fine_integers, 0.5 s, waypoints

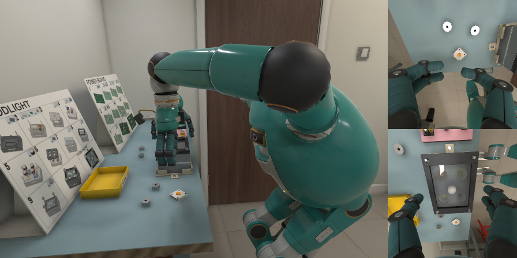R 466 5 124, -3 0 -100, -100 -1 3, 116, tips 0 -66 146, 12 66 147, -12 66 147. L 466 236 122, -1 -1 -100, -17 -98 1, 29, tips 0 24 130, 12 -23 130, -12 -23 130. Base. Camera 437 776 365, -6 -96 -28, -100 7 -3
46608,549,12406,22198,-21992,-306,11571,0,-6637,14590,1152,6640,14685,-1152,6649,14707,46622,23644,12164,31229,-2740,-79,2904,0,2353,12968,1152,-2257,13042,-1151,-2265,13041,0,0,0

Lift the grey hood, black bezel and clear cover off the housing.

46609,547,12409,22198,-21992,-305,12610,0,-7545,14582,1151,7381,14685,-1152,7388,14708,46623,23639,12168,31229,-2741,-75,5093,0,4211,14276,1151,-4111,14347,-1151,-4069,14346,-11,3,0
